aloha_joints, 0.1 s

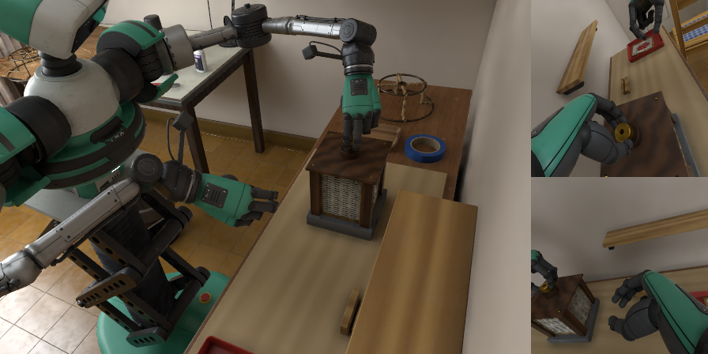R joints 82 56 -78 133 -143 56 -59, 484 -14 1033, 20 74 -64, 97 -26 1, 20, tips 15 30 124, 24 64 125, 7 64 125, -10 40 66, -22 39 59. L joints 103 51 -89 75 119 -71 -50, 585 221 1026, 1 0 -100, -33 94 0, 25, tips 18 -27 124, 24 -68 126, 6 -66 125, -10 -42 58, -22 -41 52. Torso joints 243. Base. Camera 771 -497 1533, -39 67 -63, 90 43 -10
[1.799, 0.891, -1.546, 1.308, 2.080, -1.240, -0.866, 0.26, 0.018, -0.027, 0.124, 0.024, -0.068, 0.126, 0.006, -0.066, 0.125, -0.010, -0.042, 0.058, -0.022, -0.041, 0.052, 1.436, 0.985, -1.355, 2.316, -2.503, 0.973, -1.033, 0.21, 0.015, 0.030, 0.124, 0.024, 0.064, 0.125, 0.007, 0.064, 0.125, -0.010, 0.040, 0.066, -0.022, 0.039, 0.059, 0.243, 0.000, 0.000, 0.000]

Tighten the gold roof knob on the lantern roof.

[1.762, 0.666, -1.483, 0.935, 2.180, -1.620, -1.433, 0.11, 0.014, -0.031, 0.123, 0.023, -0.063, 0.125, 0.006, -0.064, 0.124, -0.011, -0.042, 0.058, -0.021, -0.041, 0.053, 1.436, 0.987, -1.355, 2.317, -2.502, 0.972, -1.033, 0.21, 0.015, 0.030, 0.124, 0.024, 0.064, 0.125, 0.006, 0.064, 0.125, -0.010, 0.040, 0.066, -0.022, 0.039, 0.060, 0.242, 0.000, 0.000, 0.000]
